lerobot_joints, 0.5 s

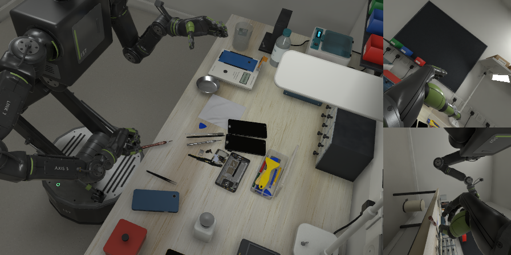R joints 70 74 -113 113 7 40 -5, 350 -155 799, 56 64 -53, -50 77 40, 14, tips 15 20 125, 21 52 125, 5 44 111, -9 40 66, -22 39 59. L joints 9 13 -8 142 4 -41 84, 461 130 1090, 67 -74 4, -66 -62 -42, 96, tips 15 12 123, 21 -106 124, 4 -106 125, -13 -107 122, -28 -104 102. Torso joints 336. Camera 715 -805 1783, -17 62 -77, 92 37 9
{"right_j1.pos": 69.9, "right_j2.pos": 74.1, "right_j3.pos": -113.4, "right_j4.pos": 112.7, "right_j5.pos": 6.5, "right_j6.pos": 39.6, "right_j7.pos": -5.2, "right_grip.pos": 14, "right_thumb_x.pos": 14.8, "right_thumb_y.pos": 19.7, "right_thumb_z.pos": 124.6, "right_index_x.pos": 20.9, "right_index_y.pos": 52.1, "right_index_z.pos": 124.7, "right_middle_x.pos": 5.0, "right_middle_y.pos": 44.3, "right_middle_z.pos": 111.2, "right_ring_x.pos": -9.5, "right_ring_y.pos": 40.0, "right_ring_z.pos": 65.9, "right_little_x.pos": -21.6, "right_little_y.pos": 39.0, "right_little_z.pos": 59.3, "left_j1.pos": 8.6, "left_j2.pos": 13.3, "left_j3.pos": -7.6, "left_j4.pos": 142.1, "left_j5.pos": 4.3, "left_j6.pos": -41.3, "left_j7.pos": 83.8, "left_grip.pos": 100, "left_thumb_x.pos": 15.0, "left_thumb_y.pos": 12.0, "left_thumb_z.pos": 123.1, "left_index_x.pos": 21.1, "left_index_y.pos": -105.6, "left_index_z.pos": 124.2, "left_middle_x.pos": 4.0, "left_middle_y.pos": -106.2, "left_middle_z.pos": 125.3, "left_ring_x.pos": -12.6, "left_ring_y.pos": -106.9, "left_ring_z.pos": 121.5, "left_little_x.pos": -28.1, "left_little_y.pos": -104.4, "left_little_z.pos": 102.2, "t1.pos": 336.4}

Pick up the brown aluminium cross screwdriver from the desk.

{"right_j1.pos": 54.4, "right_j2.pos": 70.7, "right_j3.pos": -108.8, "right_j4.pos": 103.8, "right_j5.pos": 25.8, "right_j6.pos": 58.1, "right_j7.pos": -18.7, "right_grip.pos": 16, "right_thumb_x.pos": 14.9, "right_thumb_y.pos": 19.3, "right_thumb_z.pos": 124.7, "right_index_x.pos": 20.3, "right_index_y.pos": 52.7, "right_index_z.pos": 124.9, "right_middle_x.pos": 4.1, "right_middle_y.pos": 49.2, "right_middle_z.pos": 119.4, "right_ring_x.pos": -9.6, "right_ring_y.pos": 40.0, "right_ring_z.pos": 65.8, "right_little_x.pos": -21.5, "right_little_y.pos": 38.9, "right_little_z.pos": 59.3, "left_j1.pos": 8.6, "left_j2.pos": 13.2, "left_j3.pos": -7.6, "left_j4.pos": 142.1, "left_j5.pos": 4.2, "left_j6.pos": -41.2, "left_j7.pos": 83.8, "left_grip.pos": 100, "left_thumb_x.pos": 15.0, "left_thumb_y.pos": 11.9, "left_thumb_z.pos": 123.1, "left_index_x.pos": 21.1, "left_index_y.pos": -105.6, "left_index_z.pos": 124.2, "left_middle_x.pos": 3.9, "left_middle_y.pos": -106.2, "left_middle_z.pos": 125.3, "left_ring_x.pos": -12.6, "left_ring_y.pos": -106.9, "left_ring_z.pos": 121.5, "left_little_x.pos": -28.2, "left_little_y.pos": -104.4, "left_little_z.pos": 102.2, "t1.pos": 336.5}
